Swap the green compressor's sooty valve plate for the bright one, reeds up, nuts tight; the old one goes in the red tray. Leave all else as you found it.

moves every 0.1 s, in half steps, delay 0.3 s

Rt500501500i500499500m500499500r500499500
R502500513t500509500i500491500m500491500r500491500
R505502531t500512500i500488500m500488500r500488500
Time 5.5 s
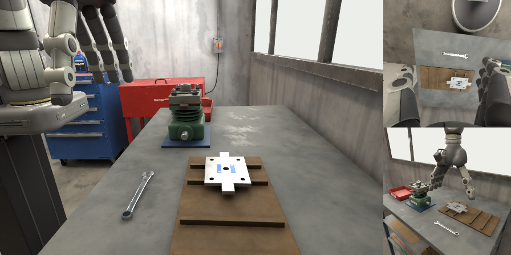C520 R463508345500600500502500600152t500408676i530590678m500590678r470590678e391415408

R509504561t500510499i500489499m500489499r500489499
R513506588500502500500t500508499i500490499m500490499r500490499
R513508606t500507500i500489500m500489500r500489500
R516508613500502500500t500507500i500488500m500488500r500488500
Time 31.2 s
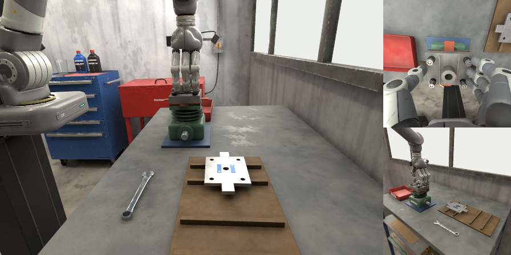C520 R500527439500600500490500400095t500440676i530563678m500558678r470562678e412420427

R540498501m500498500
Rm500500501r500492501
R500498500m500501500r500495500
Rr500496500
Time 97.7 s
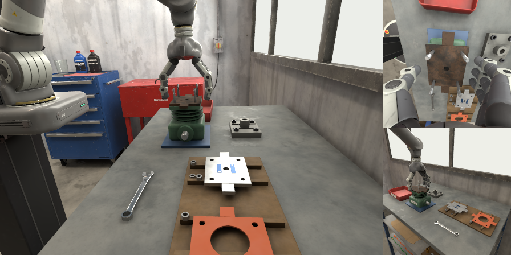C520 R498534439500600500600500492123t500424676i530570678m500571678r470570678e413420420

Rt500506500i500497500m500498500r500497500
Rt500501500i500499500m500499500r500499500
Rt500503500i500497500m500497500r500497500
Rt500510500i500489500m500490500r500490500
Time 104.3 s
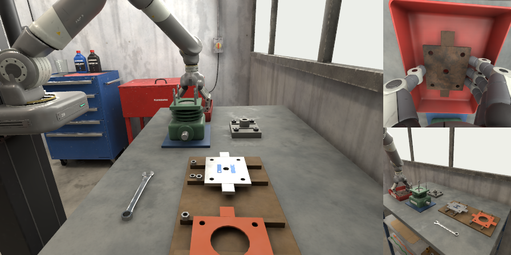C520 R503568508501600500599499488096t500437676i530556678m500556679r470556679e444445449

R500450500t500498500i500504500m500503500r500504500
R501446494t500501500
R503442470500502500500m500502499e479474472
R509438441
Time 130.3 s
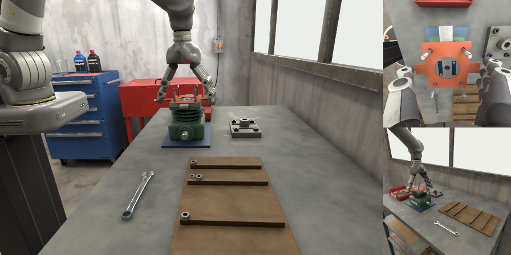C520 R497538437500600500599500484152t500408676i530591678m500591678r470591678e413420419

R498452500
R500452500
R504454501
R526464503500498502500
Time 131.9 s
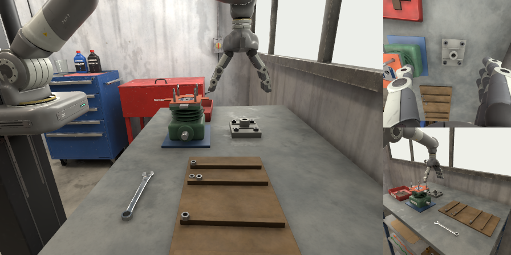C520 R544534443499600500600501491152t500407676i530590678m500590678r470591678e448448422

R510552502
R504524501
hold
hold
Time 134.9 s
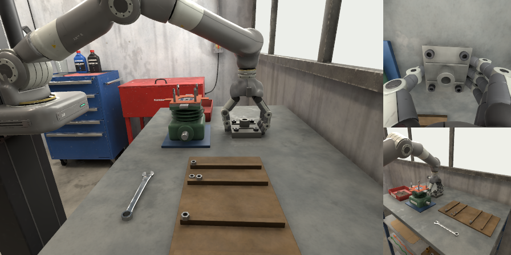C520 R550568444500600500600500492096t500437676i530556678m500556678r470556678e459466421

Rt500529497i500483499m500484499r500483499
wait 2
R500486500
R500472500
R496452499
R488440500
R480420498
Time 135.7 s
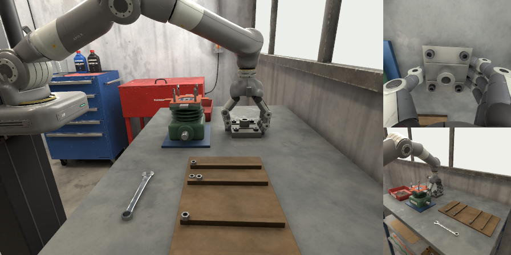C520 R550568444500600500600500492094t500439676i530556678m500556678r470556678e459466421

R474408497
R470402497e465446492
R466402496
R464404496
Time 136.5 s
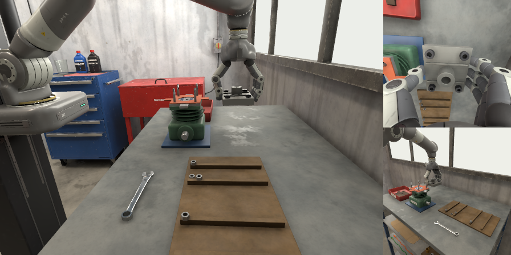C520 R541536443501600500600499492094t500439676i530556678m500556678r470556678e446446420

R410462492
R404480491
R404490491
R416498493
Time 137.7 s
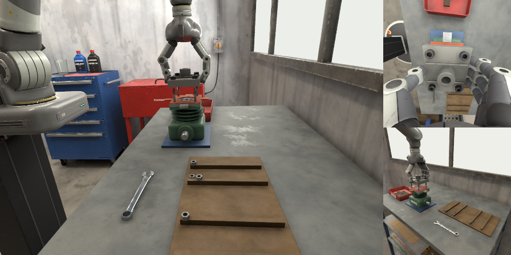C520 R498520439501600500600499492094t500439676i530556678m500556678r470556678e407418420

R498500500
R498504500
R498506500
R500504500
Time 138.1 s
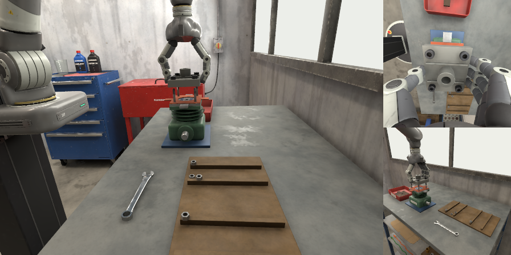C520 R498520439500600500600500492094t500439676i530556678m500556678r470556678e407418420

R500504500
R498504500
R498506500
R498504500
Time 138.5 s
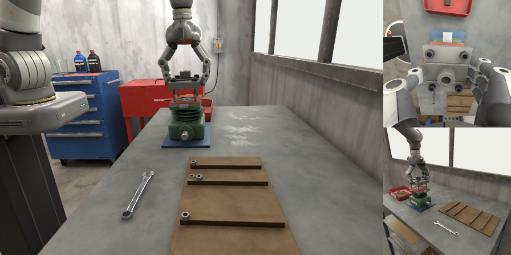C520 R498523439500600500600500492094t500439676i530556678m500556678r470556678e408418420

R500504500
R500504500
R498506500
R498506500
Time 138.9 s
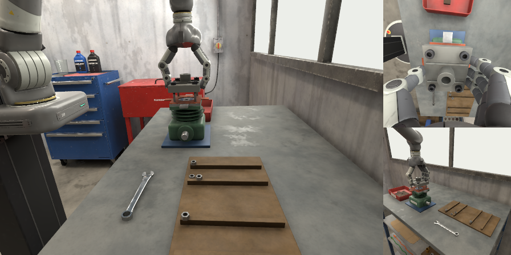C520 R498525439500600500600500492094t500439676i530556678m500556678r470556678e408418419

R500504500
R500504500
R498504500
R498504500
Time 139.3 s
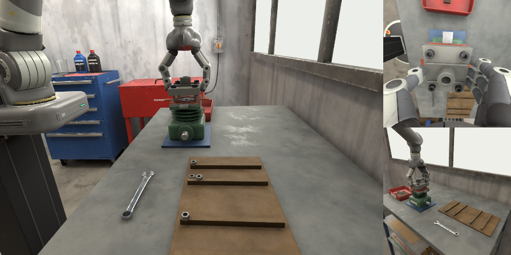C520 R498527439500600500600500492094t500439676i530556678m500556678r470556678e409419419

R500506500
R500506498
R498504498
R498504500
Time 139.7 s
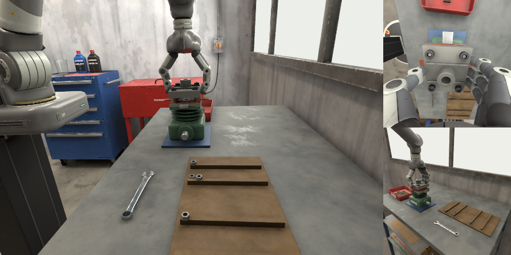C520 R498529439500600500600500492094t500439676i530556678m500556678r470556678e410419419

R498504500
R500504500
R500500500
hold
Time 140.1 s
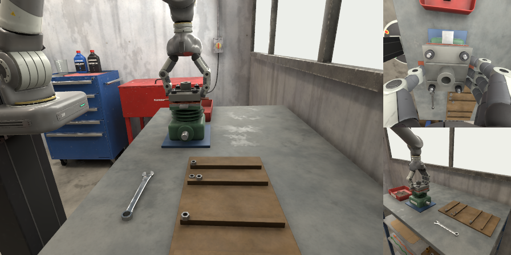C520 R498532439500600500600500492094t500439676i530556678m500556678r470556678e411420419

hold
R500500500t500521499i500493500m500487500r500493500
Rt500509503i500504502m500497503r500505502
Rt500489504i500536498m500515503r500535498
Rt500474501i500555488m500524501r500560484
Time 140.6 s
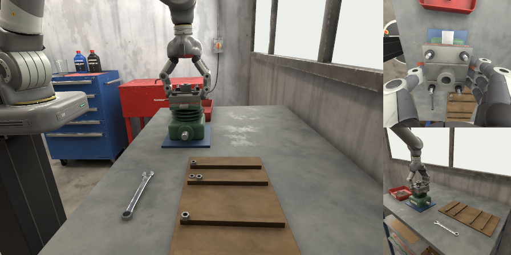C520 R498533439500600500600500492094t500439676i530556678m500556678r470556678e412420418

Rt500471498i500556478m500526498r500551482
Rt500479497i500528485r500530484
Ri500514489m500512498r500515489
Rt500496499i500507494
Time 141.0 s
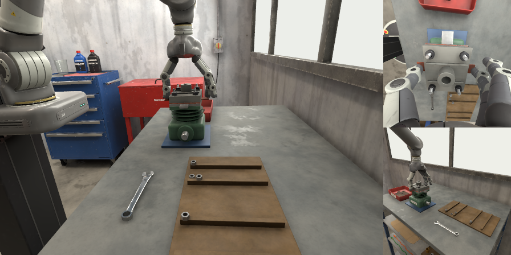C520 R498533439500600500600500492118t500429679i530590677m500570681r470591677e412420418

hold
R498500500t500507500m500492500
R498500500500498500500t500511500m500488500
Rt500510499m500490499
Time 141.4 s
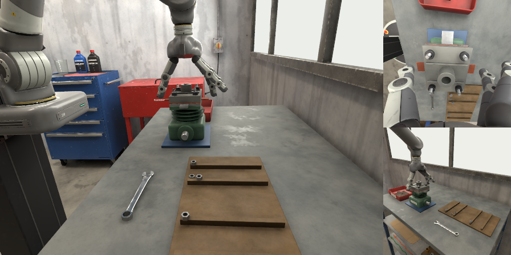C520 R498533439500600500600500492152t500408676i530623658m500591678r470624658e412420418

Rt500508499m500491499
R500492500t500507499m500490499
R500476500500502500500t500507500m500489500
R500462498t500507499m500488500
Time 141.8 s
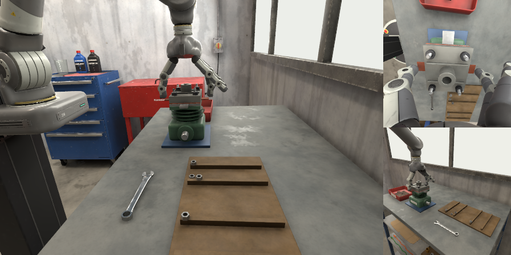C520 R498533439500600500600500493136t500419677i530625657m500578678r470624657e412420418

R501454496500502500500t500507499m500488500
R500454480500508502500t500507499m500488500
R499460447500522502500t500508500m500488500
R499476416500534500500t500509500m500488500
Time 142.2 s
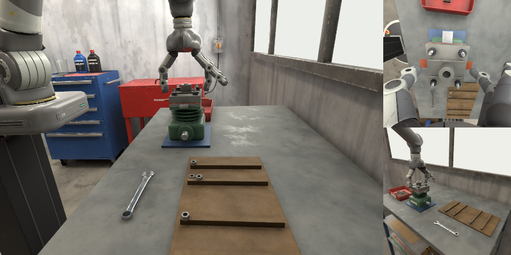C520 R498527438501600500600499492113t500427676i530625657m500564678r470624657e410419419

R500496396500544500500t500509500m500488500
R500514388500546500500t500510500m500488500
R500530388500546500500t500510500m500488500
R499540390500546500500t500510500m500488500
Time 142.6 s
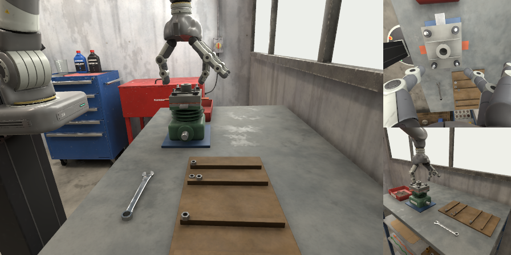C520 R498520425500600500596500472090t500436676i530625657m500549678r470624657e406417419

R501546394500544500500t500509500m500488500e520518459
R501550394500544500500t500512500m500488500
R499550394498544500500t500512500m500495500
R498548396498542500500t500512500m500495500
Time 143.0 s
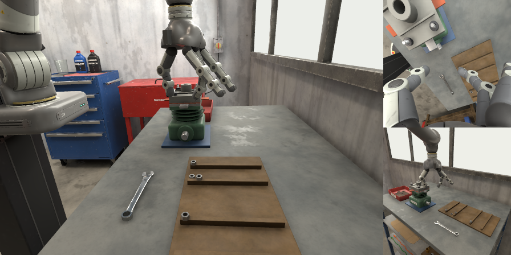C520 R498527400500600500580500440064t500447676i530625657m500535678r470624657e408419413

R498550396498542500500t500512500
R501550394498544498500t500512500m500497500
R500550396498544498500t500512500
R500548398498542500500t500504499i500499501m500491498r500499500
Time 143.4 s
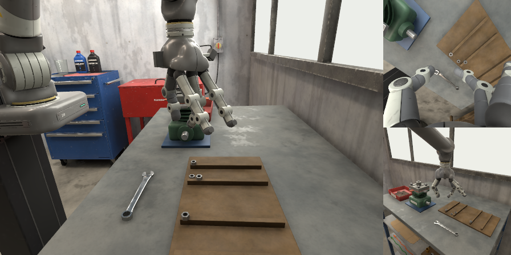C520 R498538376499600500555501417042t500460676i530625657m500526678r470624657e413424403

R498548396500542500500t500502500i500500499m500499500r500500499
R500548398498542498500t500505499i500499500m500495499r500501499e524544447
R499546402498540498500t500513497i500494505m500486495r500500499
R500538421498534500500t500501500i500501499m500501500r500504496
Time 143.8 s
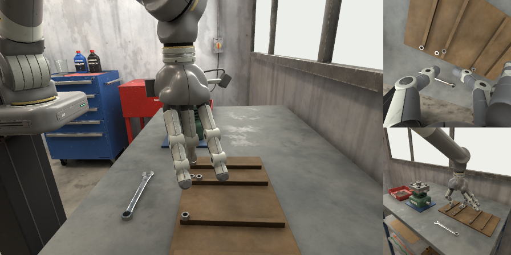C520 R498550353499600500524501403026t500471676i530624657m500520677r470622659e421432394

R500526445498522500500t500499501m500508502r500505496
R501514472498512498500
R498504487i500502499r500503497
Rr500504496
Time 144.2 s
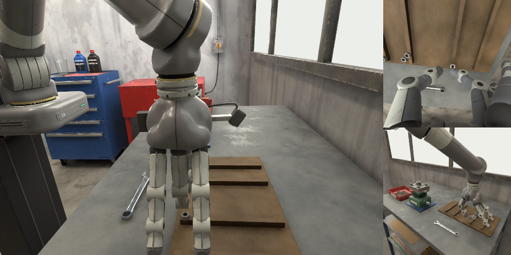C520 R498559333499600501496501400016t500477675i530622659m500515676r470619662e426443383

hold
Rr500503497
Rr500503497
hold
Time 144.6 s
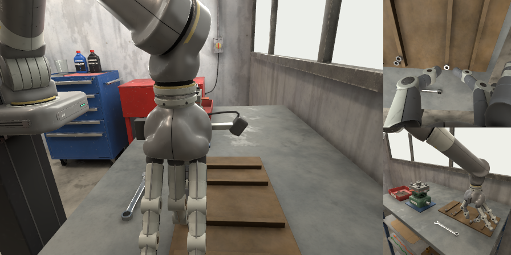C520 R498560330500600500492500400026t500475676i530626656m500523678r470620661e427445381

R502510502r500503497
R502520502
R500526500r500503497
R500524500r500503497
R500514500r500503497
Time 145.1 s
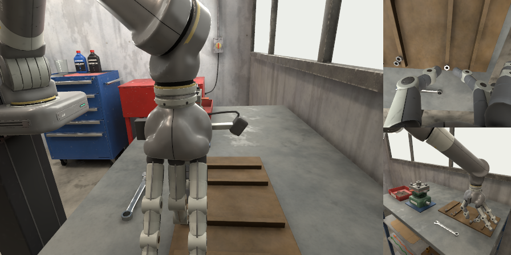C520 R498561331500600500492500400026t500474676i530625657m500523678r470619662e427445381

hold
Rr500505496
Rr500506495
Rt500503500m500497500r500509492
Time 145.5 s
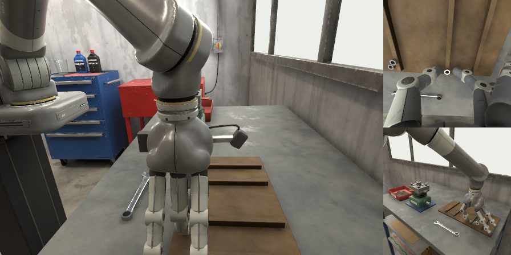C520 R499566331500600500492500400026t500474676i530625657m500523678r470616664e429447380

Rt500505500m500495500
Rm500495500
Rt500505500m500495500r500504496
Rt500505500m500495500
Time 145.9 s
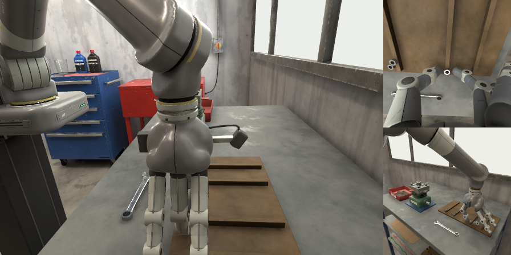C520 R499566331500600500492500400025t500475676i530625657m500523678r470619662e429447380

Rt500505500m500496500
Rt500502499i500499501m500496498r500504497
Rt500504498i500496503m500492497r500501499
R500498502t500507497i500492507m500488495r500496503
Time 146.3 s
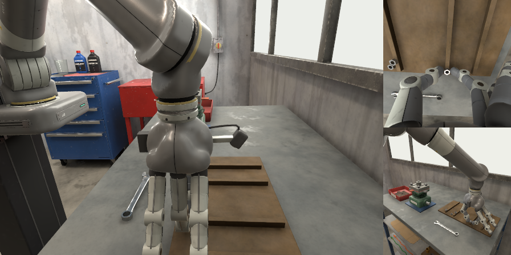C520 R499566331500600500492500400013t500481676i530625657m500517678r470621661e429447380

R500484502i500493506m500489496r500492506
R499466506500500502500i500492506r500492506
R496452534500488502500i500492506r500492506
R494448568500472500500i500492505r500492505
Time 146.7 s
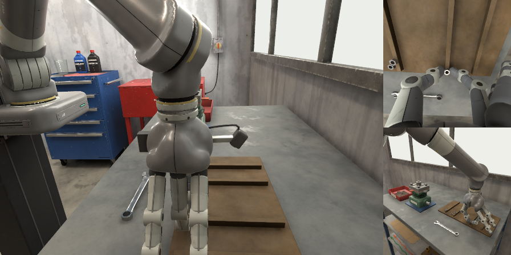C520 R499566331500600500492500400009t500482675i530621660m500514677r470620661e428447380

R492448592500464500500i500492505r500492505
R489452606500458500500i500492505r500492505
R490454610500456502500i500492505r500492505
R488452610502456502500e461456546
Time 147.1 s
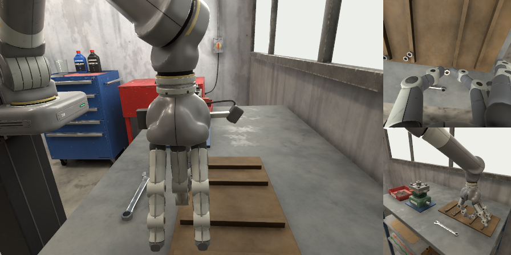C520 R498558336500600500499500400008t500483675i530612667m500514677r470612667e425439386

R488452610502456502500e460460542
R489452608502456500500
R490452610502456500500
R490454612502458502500
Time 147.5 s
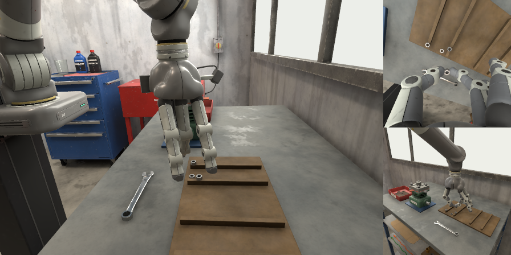C520 R495546363500600499535499406008t500483675i530602674m500514677r470601674e416428398

R490454610502458502500
R489452608502456502500
R488452610502456500500
R490454610502458500500
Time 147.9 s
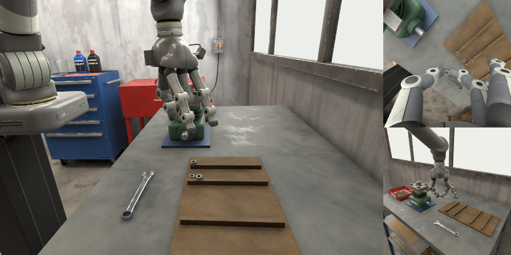C520 R493535387501600499564499424008t500483675i530600674m500514677r470600675e407420409

R491468608500458502500
R490486600500460502500
R493502572502470500500
R497512540502484500500
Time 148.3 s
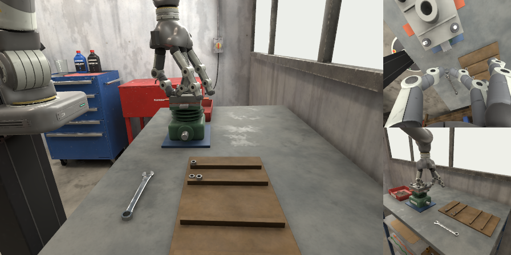C520 R490524412501600499586499449008t500483675i530600674m500514677r470600675e399415418

R499510518502494500500
R501504504502498500500
hold
hold
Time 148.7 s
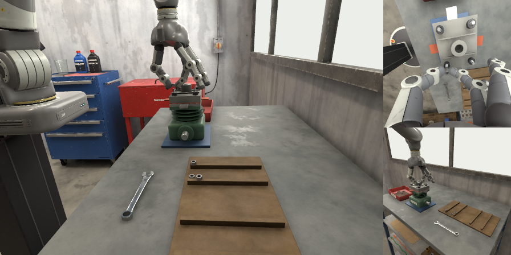C520 R488524428500600499596499471008t500483675i530600674m500514677r470600675e398414422

hold
R500502498
hold
R500506498
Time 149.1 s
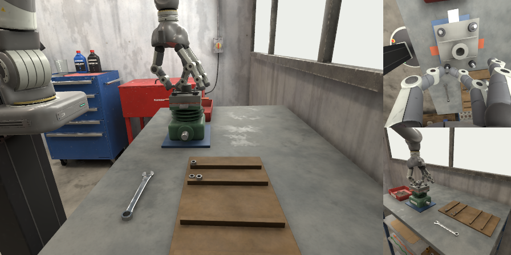C520 R488524429500600500596500472008t500483675i530600674m500514677r470600675e398415422

R500510498
R500510500
R500506500
R500504500
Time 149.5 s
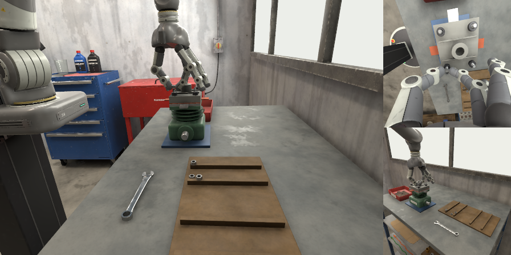C520 R488525428500600500596500472008t500483675i530600674m500514677r470600675e399415422

hold
R500500500
hold
Rt500505498m500493497r500499500
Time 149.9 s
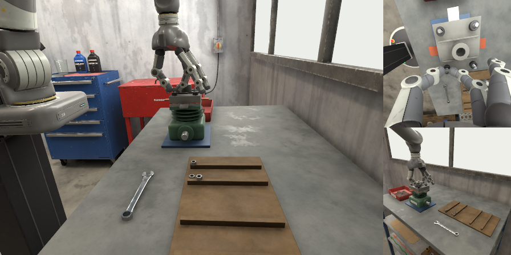C520 R488527428500600500596500472008t500483675i530600674m500514677r470600675e399415422

R500502500t500502499m500497499r500499500
R500502500500498500500t500499500m500501500r500501500
R500502500t500498500m500502500r500501500
R500498500500502500500t500497500m500503500
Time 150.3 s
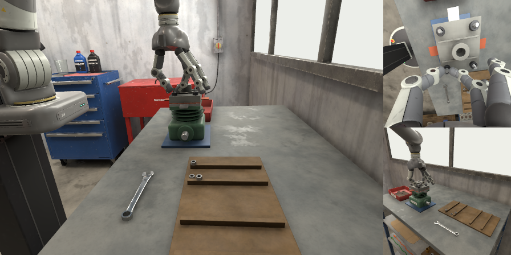C520 R488527428500600500596500472008t500483675i530600674m500514677r470599675e399415422

R500486500t500496500m500504500
R501472496500502500500t500494500i500512493m500506500r500512493
R503468484500508500500i500514491r500514491
R506474465500520500500i500512492m500504500r500512492
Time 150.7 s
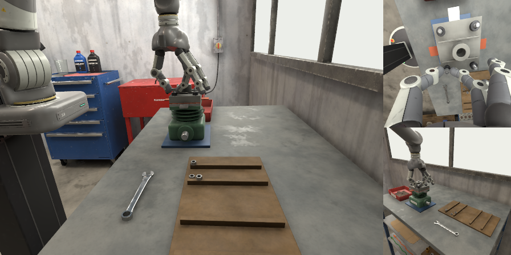C520 R488527428500600500596500472013t500480675i530600674m500517678r470600675e399415422

R512498435500538500500i500505496r500512490
R516522411500552500500i500513489r500513490
R517546404500554502500r500512490e534516459
R517558406500552500500
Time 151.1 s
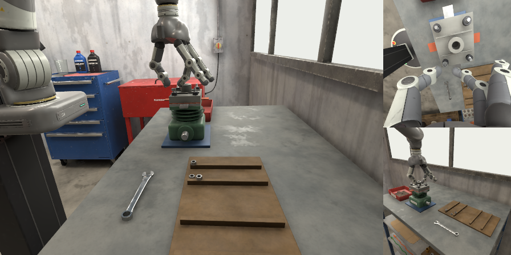C520 R489521425500600500593499464024t500475675i530611668m500522678r470610669e397414422

R516564409500552500500
R514564411500552500500i500503497r500505496
R516564409498552498500i500503497
R516562409498552498500i500503497
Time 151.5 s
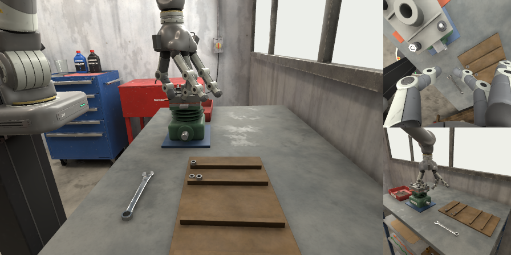C520 R493530404500600500572500430026t500475675i530619662m500523678r470620661e405418414

R516562411498552500500i500503497
R516562411498550500500i500503497
R515558417498548498500
R513552425498544498500i500505496
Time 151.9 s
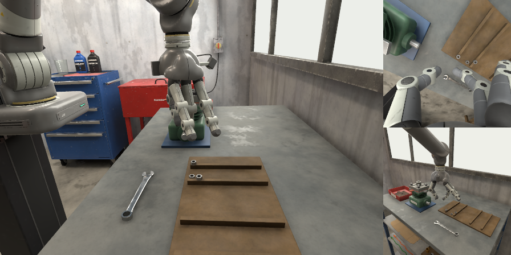C520 R497544384499600500537501407026t500475675i530618663m500523678r470624657e415424405

R510538445498532498500i500506495
R508524467498518498500e512518480
R502510486498508500500i500505496
Ri500505496
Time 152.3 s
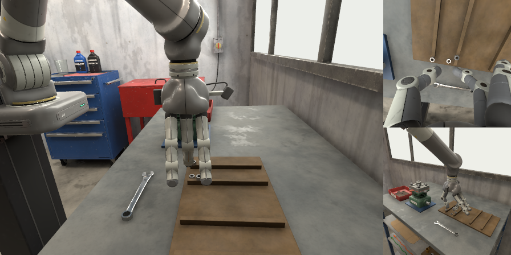C520 R500557365499600500501500400026t500475675i530616665m500523678r470625657e424433397

Ri500505496
Ri500503497
R502500500
R512502500
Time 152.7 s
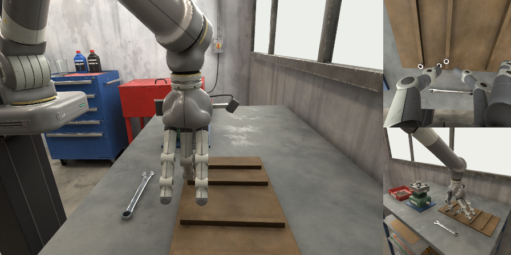C520 R501560361499600500492500400026t500475675i530621660m500523678r470625657e426436394

R522504502
R522512502
R514518501500500498500
R508522499
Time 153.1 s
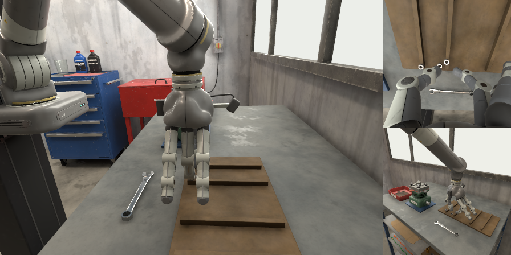C520 R502560361500600500492500400026t500475675i530624657m500523678r470625657e427436394

R502520500
R500512502
hold
hold
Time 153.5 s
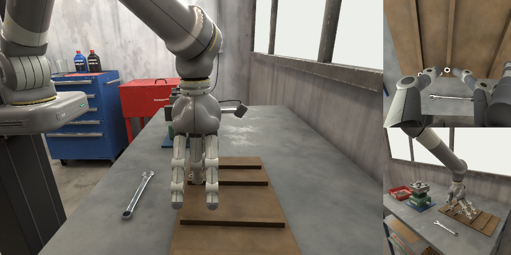C520 R505564361500600500492500400026t500475675i530624657m500523678r470625657e430439393

hold
Rt500503500m500497500
Rt500507500m500494500
Rt500502499i500499501m500496499r500498502
Rt500502500i500501500m500498500r500499500
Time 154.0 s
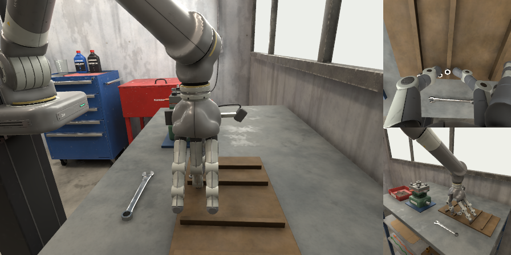C520 R505566361500600500492500400026t500475675i530624657m500523678r470625657e431440393

Rt500504501m500496501
Rt500503501m500497501r500501499
Rt500504500m500496500
Rt500501499m500497499r500504496
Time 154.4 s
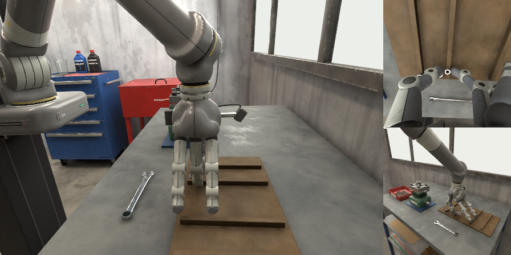C520 R505566361500600500492500400017t500478675i530625657m500519677r470623659e431440393

R500500500t500503498i500498502m500494497r500501499
Rt500506497i500494505m500490495r500496503
R500498500i500490508m500490496r500493505
R500482500r500493506
